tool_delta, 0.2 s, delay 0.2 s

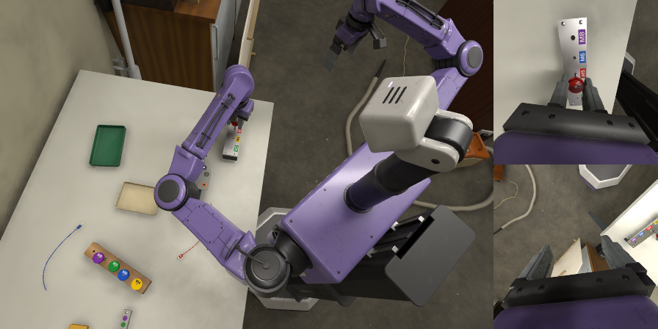R 331 680 637, 0 100 0, -75 0 -66, 94. L 24 859 504, 0 100 0, 92 0 -40, 29. Base. Camera 949, 7 92 38, 100 -7 0

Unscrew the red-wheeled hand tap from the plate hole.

R500500500 L499500497500500378494 B500500500
